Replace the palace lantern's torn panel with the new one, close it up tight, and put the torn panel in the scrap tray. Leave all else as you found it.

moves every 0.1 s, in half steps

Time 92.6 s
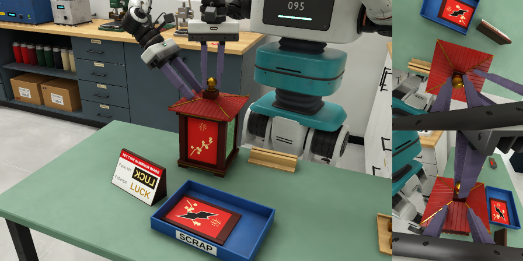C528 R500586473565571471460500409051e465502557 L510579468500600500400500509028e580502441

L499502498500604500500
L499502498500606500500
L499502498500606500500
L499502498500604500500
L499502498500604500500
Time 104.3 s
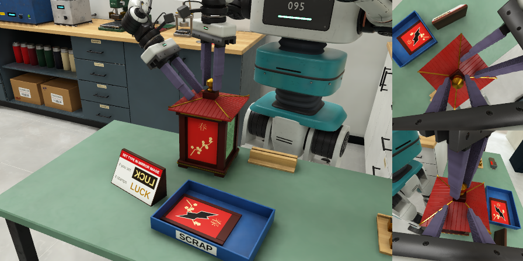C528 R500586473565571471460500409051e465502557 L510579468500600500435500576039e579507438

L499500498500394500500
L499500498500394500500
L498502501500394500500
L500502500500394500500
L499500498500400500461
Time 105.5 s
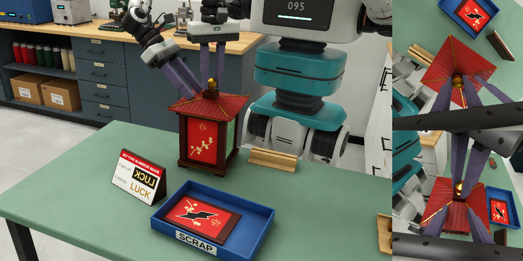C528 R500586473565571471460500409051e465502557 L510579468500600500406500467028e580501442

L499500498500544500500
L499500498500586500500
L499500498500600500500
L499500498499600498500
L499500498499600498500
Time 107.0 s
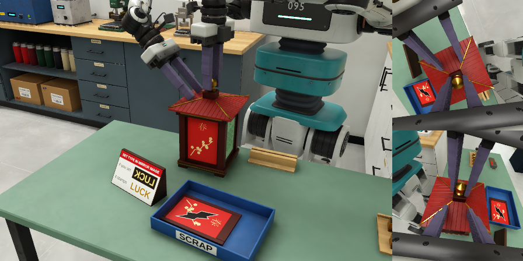C528 R500586473565571471460500409051e465502557 L510579468500600500571500570028e578514436

L499500498499602498500
L499500498499600498500
L500500500500600500500
L500500500500602500500
L500500500499602498500
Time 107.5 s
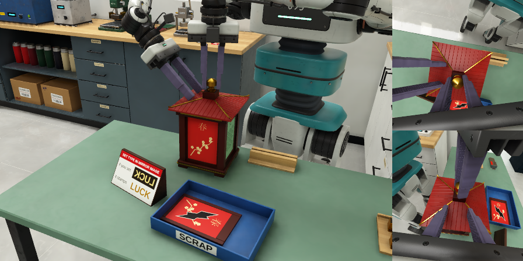C528 R500586473565571471460500409051e465502557 L510579468500600500600500492028e578517435

L500500500499602498500
L500500500499598498500
L500500500499580498500
L499500498499562498500
L499500498499554498500
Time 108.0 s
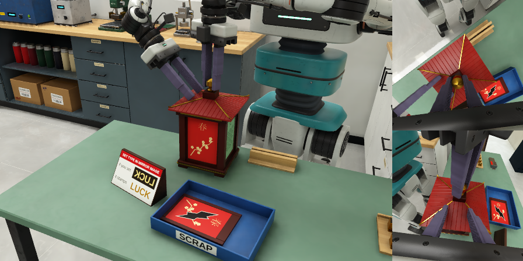C528 R500586473565571471460500409051e465502557 L510580468500600500560500420028e578519435

L499500498499552498500
L499500498500552500500
L500500500500554500500
L500500500500554500500
L500500500500550500500
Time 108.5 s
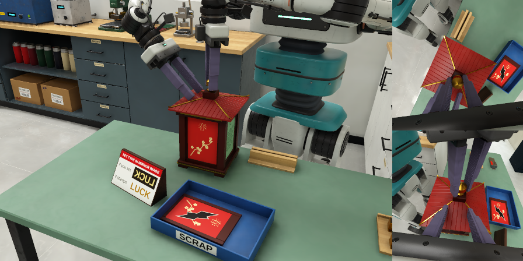C528 R500586473565571471460500409051e465502557 L510579468500600500517500401028e577520435

L500500500500532500500
hold
hold
L499500498500504500536
hold
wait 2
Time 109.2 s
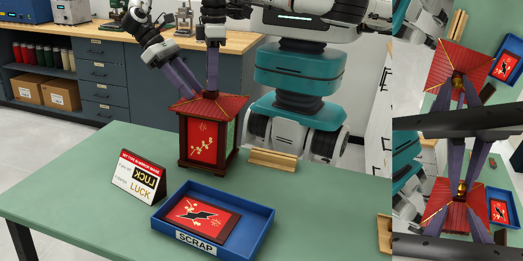C528 R500586473565571471459500409051e465502557 L510579468500600500508500400036e577521435

hold
hold
hold
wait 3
R500504500
R500486500
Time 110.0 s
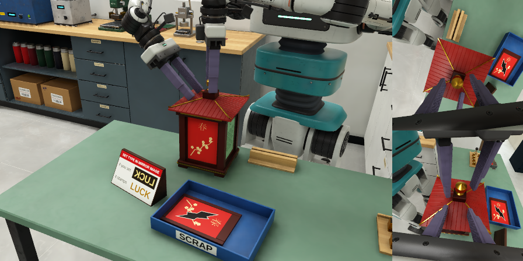C528 R500586473565571471459500409051e465502557 L510579468500600500507500400064e577521435

R494466502
R473446513
R445442526 L501496502
R426446532 L501480502
R425454533 L500458500
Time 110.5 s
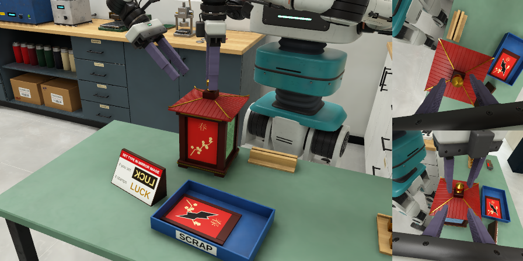C528 R487572478564571471459499409051e467499564 L510576468500600500507500400064e577520435

R442466527 L510432497500494500500
R460478519 L526418496499486498500
R480488511 L558438490499466498500e543460471
L589466482500448500500e569460448
L602482477500442500500e585456445
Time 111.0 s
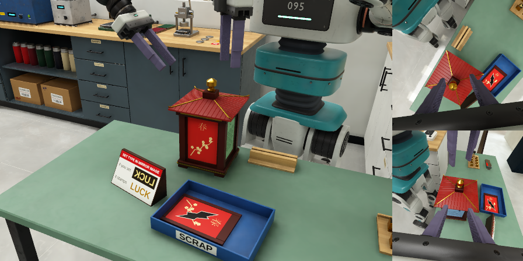C528 R480568482564571471459500409051e467499567 L525561466499600499535500406064e586509430

L598488478500444500500e582464454
L575492486501456497500
L552496491501468497500
L528500495
hold
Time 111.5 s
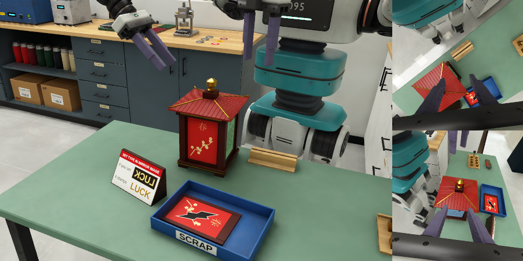C528 R480568482564571471460500409051e467499566 L540559463500600499561500421064e602504422

hold
hold
L500500500500498500500
hold
hold
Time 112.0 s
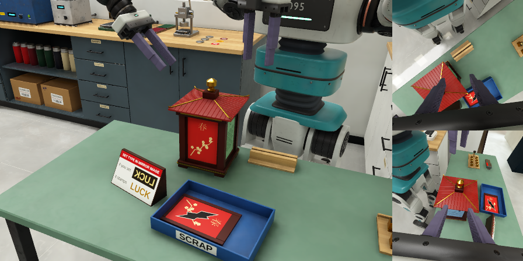C528 R480568482564571471460500409051e467499566 L540559463500600499562500421064e602504422

hold
hold
hold
hold
hold
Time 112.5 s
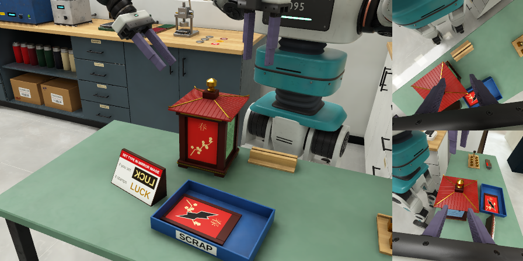C528 R480568482564571471460500409051e467499566 L540559463500600499562500421064e602504422

hold
hold
hold
hold
hold
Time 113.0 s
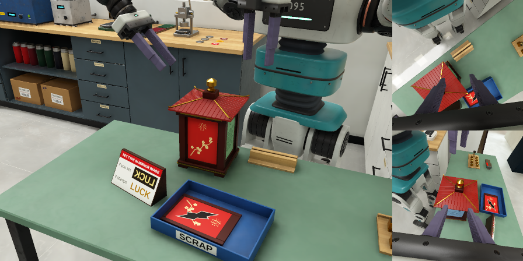C528 R480568482564571471460500409051e467499566 L540559463500600499562500421064e602504422

done
